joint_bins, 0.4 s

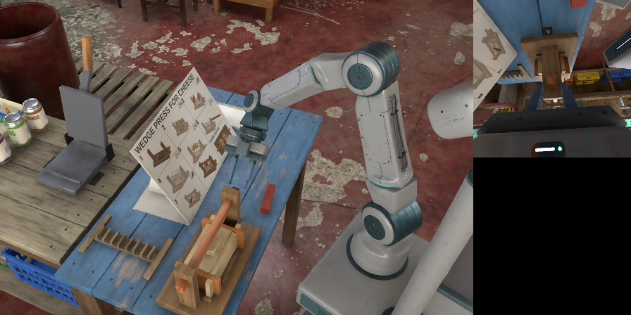R joints 17 19 17 117 41 66 49, 444 134 974, -20 67 -71, -96 -29 0, 34. Torso joints 458. Base. Camera -80 753 1888, 46 -54 -71, -76 -65 0

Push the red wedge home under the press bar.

124 137 116 126 91 108 123 123 128 128 128 128
